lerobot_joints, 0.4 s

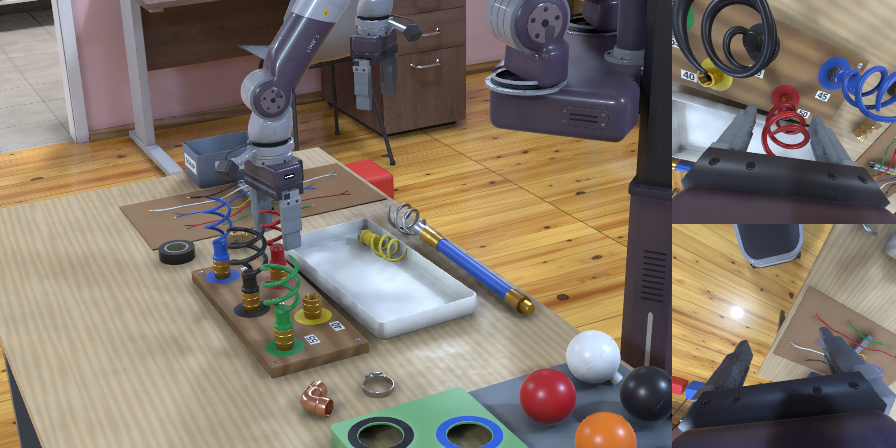R joints -31 23 35 83 0 38 31, 413 27 178, 0 0 -100, 0 100 0, 94. L joints 48 30 50 63 -1 37 -165, 346 512 103, -1 0 -100, 89 -46 -1, 73. Torso joints 770. Camera -513 1854 803, 45 -80 -40, -88 -47 -4
{"right_j1.pos": -31.3, "right_j2.pos": 23.4, "right_j3.pos": 34.8, "right_j4.pos": 83.3, "right_j5.pos": 0.0, "right_j6.pos": 38.5, "right_j7.pos": 31.3, "right_grip.pos": 100, "left_j1.pos": 48.3, "left_j2.pos": 29.8, "left_j3.pos": 50.2, "left_j4.pos": 63.2, "left_j5.pos": -0.5, "left_j6.pos": 37.3, "left_j7.pos": -165.4, "left_grip.pos": 78, "t1.pos": 769.7}

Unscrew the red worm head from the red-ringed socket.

{"right_j1.pos": -31.5, "right_j2.pos": 23.4, "right_j3.pos": 34.8, "right_j4.pos": 83.4, "right_j5.pos": -0.1, "right_j6.pos": 38.5, "right_j7.pos": 31.6, "right_grip.pos": 100, "left_j1.pos": 48.7, "left_j2.pos": 30.1, "left_j3.pos": 50.1, "left_j4.pos": 63.0, "left_j5.pos": 0.1, "left_j6.pos": 37.2, "left_j7.pos": -164.2, "left_grip.pos": 32, "t1.pos": 769.6}
